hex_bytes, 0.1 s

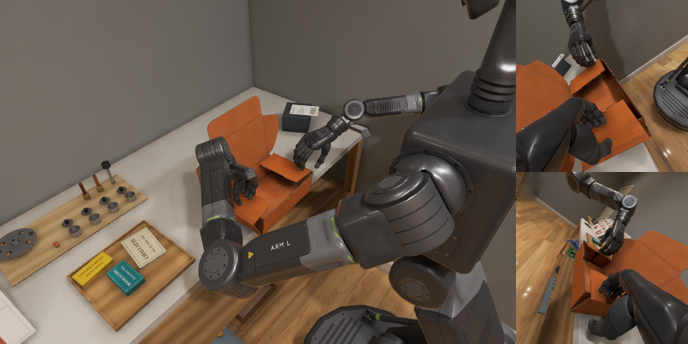R 138 732 894, -30 95 -13, -84 -33 -44, 51, tips 15 14 125, 21 80 126, 3 80 125, -12 81 122, -27 82 109. L -75 713 726, -9 99 -11, -59 -15 -79, 29, tips 16 -28 122, 21 -71 124, 4 -73 124, -12 -77 122, -27 -79 109. Base. Camera 1639, -3 64 76, 100 5 0

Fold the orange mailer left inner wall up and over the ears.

80080080080080080079E8008008008008008008008008008008008008008008007FE81480481B7F97FE8767FE7C18038008397FF8018448008008498007F3840800800800800
